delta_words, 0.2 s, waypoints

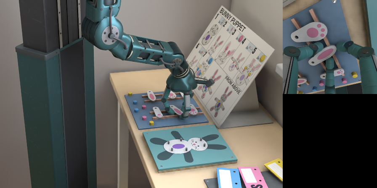R 150 813 1353, 0 100 0, -64 0 -77, 31, tips 0 -24 152, 21 12 152, -21 12 152. Base. Camera 831, 1 48 88, 100 -3 0

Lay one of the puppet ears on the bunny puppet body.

R up 4 close 17t500504500i496497499m505497499 B500500500
